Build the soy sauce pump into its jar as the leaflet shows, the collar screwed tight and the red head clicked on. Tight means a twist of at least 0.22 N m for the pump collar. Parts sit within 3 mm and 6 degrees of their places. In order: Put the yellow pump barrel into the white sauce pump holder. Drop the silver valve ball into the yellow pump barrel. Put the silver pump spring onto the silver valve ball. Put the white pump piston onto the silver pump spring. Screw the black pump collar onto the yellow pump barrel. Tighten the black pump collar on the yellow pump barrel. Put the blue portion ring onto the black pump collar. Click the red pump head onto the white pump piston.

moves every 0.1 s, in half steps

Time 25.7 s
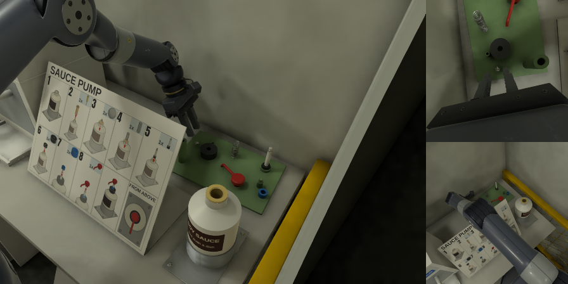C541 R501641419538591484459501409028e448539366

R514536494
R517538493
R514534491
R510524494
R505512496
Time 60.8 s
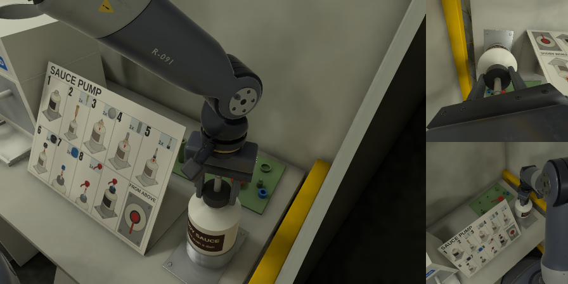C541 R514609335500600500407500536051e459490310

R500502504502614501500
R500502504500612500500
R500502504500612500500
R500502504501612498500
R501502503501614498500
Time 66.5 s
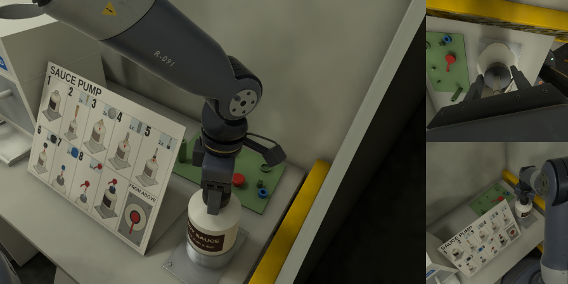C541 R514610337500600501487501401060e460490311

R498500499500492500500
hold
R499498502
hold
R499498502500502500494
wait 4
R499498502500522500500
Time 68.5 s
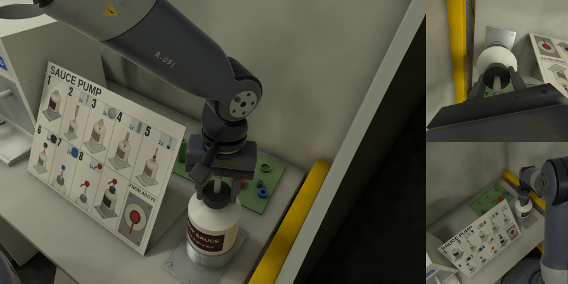C541 R514610336500600501402500522051e460490311

R497498501500608500500
R497498501499608502500
R496498500499610502500
R496498500500608500500
R495498502500608500500
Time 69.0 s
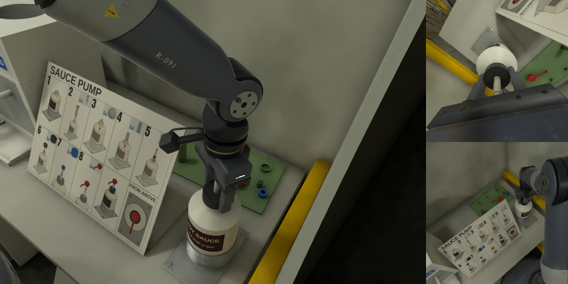C541 R514610336500600501465499594051e460491311

R495498502500608500500
R495498502500610500500
R495498502500610500500
R496498503500608500500
R496498503499610502500
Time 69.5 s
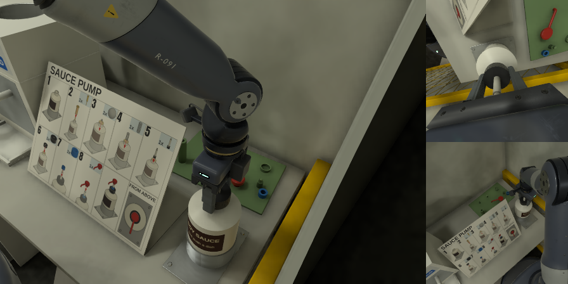C541 R514611336500600501560499580051e460491311

R496498503499610502500
R495498504500608500500
R495498504500610500500
R495498504499608502500
R497498505500608500500
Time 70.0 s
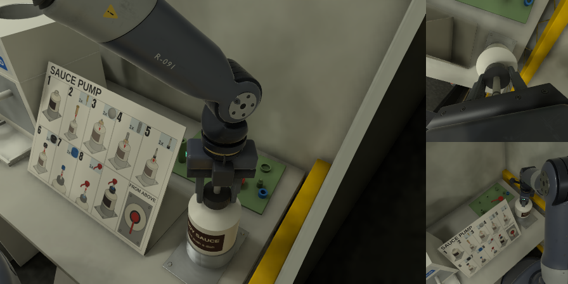C541 R514611336500600500600500493051e460491311

R497498505500606500500
R498498504500600500500
R498498504500580500500
R498498504500552500500
R498498504500528500500
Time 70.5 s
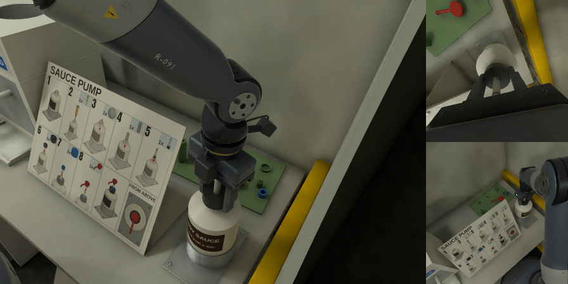C541 R514611336500600500567500426051e460491311

R498498504500510500510
hold
hold
hold
hold
hold
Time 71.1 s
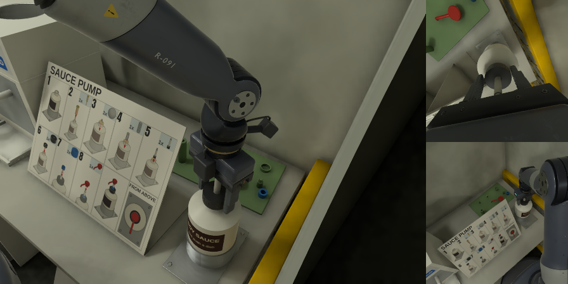C541 R514611337500600500564500423061e460491311

R500498500500480500500
R500498500500454500500
R498498499500424500500
R498500499502402501500
R498500499502392501500
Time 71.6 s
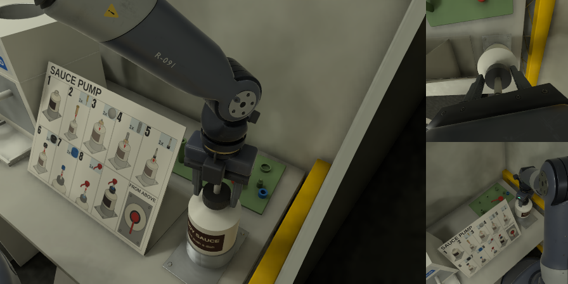C541 R514611337500600501597501474061e460491311

R499498497500392500500
R499498497500390500500
R500498500500390500500
R500500500502394501500
R498500499502400501500
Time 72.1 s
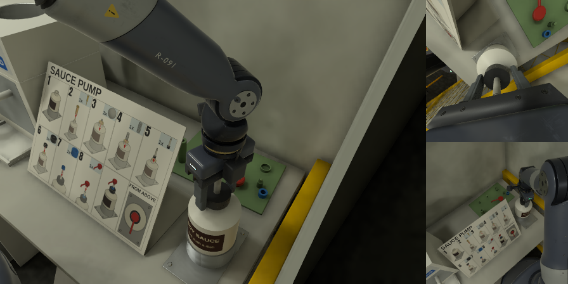C541 R514611337500600501574500567061e460491311

R498500499500422500500
R498498499500446500486
R500498500500472500500
hold
hold
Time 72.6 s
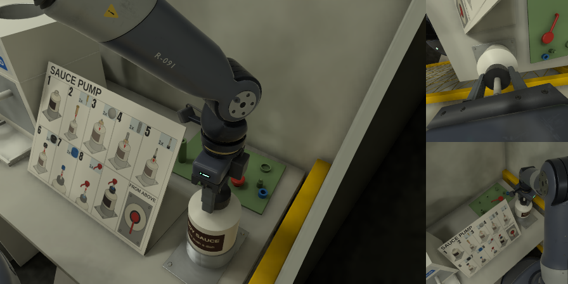C541 R514611336499600500547500588051e460491311

R502498501501504498500
R502498501501522498494
R502498501500546500500
R500498500500576500500
R500498500500598500500
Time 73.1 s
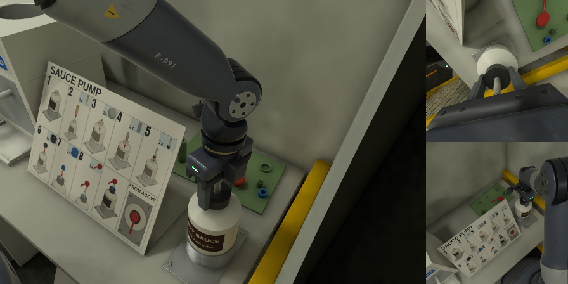C541 R514611337500600501579500561051e460491311

R500498500500608500500
R500498500500610500500
R498498499498610499500
R498498499498602499500
R496498498500578500500
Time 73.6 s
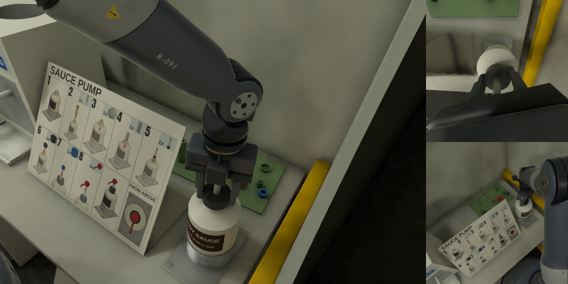C541 R514611337500600501595500470051e461491311

R496498498500552500500
R496496498500528500500
hold
hold
R495498497499510502500
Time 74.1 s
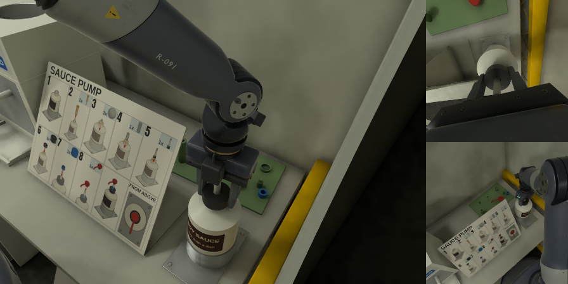C541 R515611337500600501589500454051e460491311

R495498497499518502500
R495498497500520500500
R496498500500518500500
hold
hold
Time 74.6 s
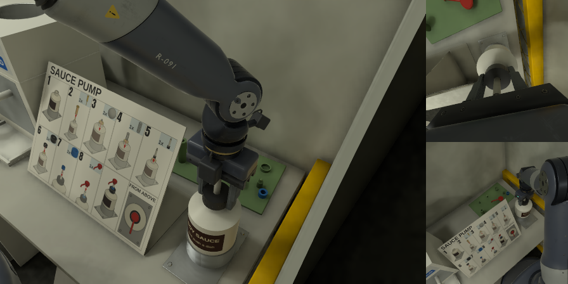C541 R514611337500600501583500444051e460491311

hold
R496498500500510500500
R496498500500516500500
R496498500499518502500
R494498499499518502500
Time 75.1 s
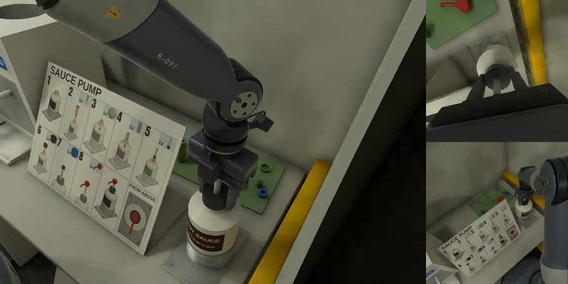C541 R515611337500600500577500436052e461491311

hold
R494498499
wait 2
R494498499500508500500
R494498499500516500500
R494498499500518500500
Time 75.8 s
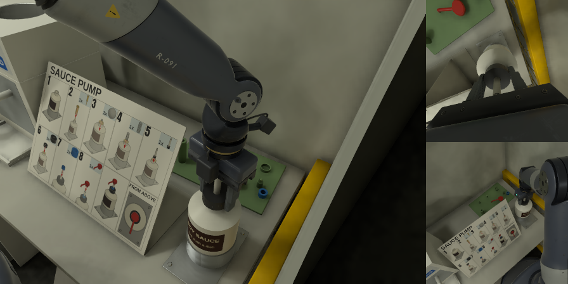C541 R514611336500600500571500430051e460491311

R496498500500514500500
R496498503502510501500
hold
hold
R497498501500502500510
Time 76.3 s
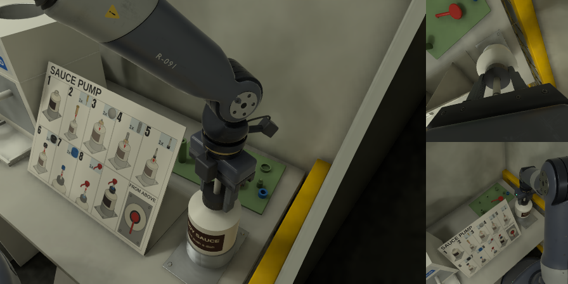C541 R514611336500600501567500426051e460491311

hold
hold
hold
R498500499
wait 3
R498478499
